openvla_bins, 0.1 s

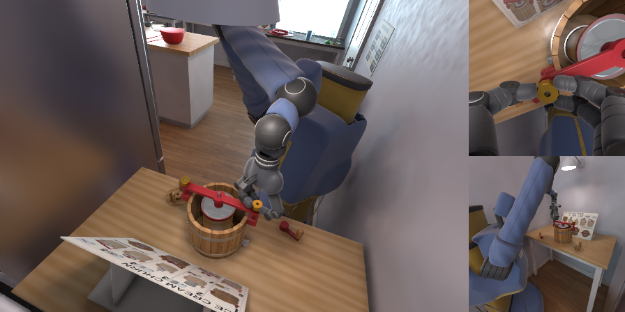R 66 150 637, -7 77 64, -65 -52 55, 20, tips 0 -24 158, 15 18 159, -15 20 159. Base. Camera 738, 8 -76 -65

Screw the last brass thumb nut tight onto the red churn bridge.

128 128 128 125 159 153 8 128 128 128 128 128 128 128 128 128 128 128 128
